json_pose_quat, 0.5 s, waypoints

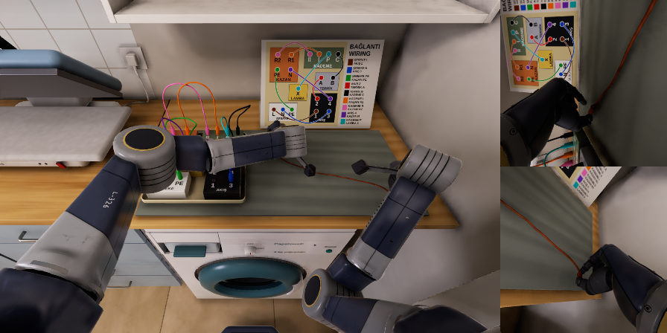R 452 -377 962, -10 -24 -97, 92 -38 0, 1, tips 16 36 124, 16 58 126, 7 45 63, -10 43 56, -22 42 51. L 658 -60 937, 36 52 -77, -82 57 0, 12, tips 15 -28 125, 15 -66 126, 6 -44 74, -10 -40 66, -21 -40 59. Base. Head 0 48. Camera 113 -1 1450, 67 0 -75, 0 -100 0
{"right": {"position": [0.452, -0.377, 0.962], "rotation": [0.073, 0.824, 0.551, -0.109], "gripper": 0.001, "thumb": [0.016, 0.036, 0.124], "index": [0.016, 0.058, 0.126], "middle": [0.007, 0.045, 0.063], "ring": [-0.010, 0.043, 0.056], "little": [-0.022, 0.042, 0.051]}, "left": {"position": [0.658, -0.060, 0.937], "rotation": [0.300, -0.437, 0.833, 0.156], "gripper": 0.012, "thumb": [0.015, -0.028, 0.125], "index": [0.015, -0.066, 0.126], "middle": [0.006, -0.044, 0.074], "ring": [-0.010, -0.040, 0.066], "little": [-0.021, -0.040, 0.059]}, "base": [0.000, 0.000, 0.000], "head": [0.000, 0.839]}

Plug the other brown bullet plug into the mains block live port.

{"right": {"position": [0.451, -0.378, 0.962], "gripper": 0.000, "thumb": [0.017, 0.048, 0.120], "index": [0.018, 0.045, 0.122], "middle": [0.006, 0.045, 0.063], "ring": [-0.011, 0.043, 0.056], "little": [-0.021, 0.041, 0.051]}, "left": {"position": [0.658, -0.061, 0.919], "rotation": [0.387, -0.416, 0.798, 0.202], "index": [0.015, -0.066, 0.125], "little": [-0.022, -0.040, 0.059]}}
